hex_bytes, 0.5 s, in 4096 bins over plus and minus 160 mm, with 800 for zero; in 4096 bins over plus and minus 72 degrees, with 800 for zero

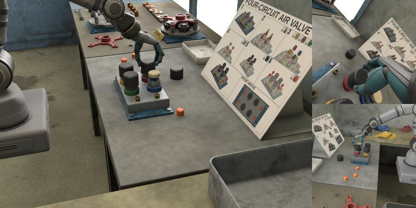R -35 459 1095, -1 100 1, 97 1 23, 39, tips 12 13 104, 21 65 105, 5 65 105. Base. Camera 562, -1 49 87, 100 2 0

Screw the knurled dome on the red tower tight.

7F78027F37F880ADA6B328108047FF7FE7F37FE800800800800800800
